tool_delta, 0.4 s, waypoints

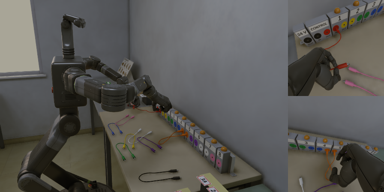R 101 461 1174, 0 95 31, 100 1 -2, 12, tips 17 28 106, 18 66 107, 7 44 74, -10 40 66, -21 39 60. L -77 596 1586, -10 88 -46, -96 -21 -18, 0, tips 18 -38 106, 19 -55 108, 7 -45 64, -10 -42 57, -22 -41 52. Base. Camera 652, 0 30 95, 100 -1 0

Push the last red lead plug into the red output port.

R500500500500500500501t500500500m500500500r500500499l501500499 L513467496521514443500t501494497i501505497m500500499r500500500l500499499 B500500500
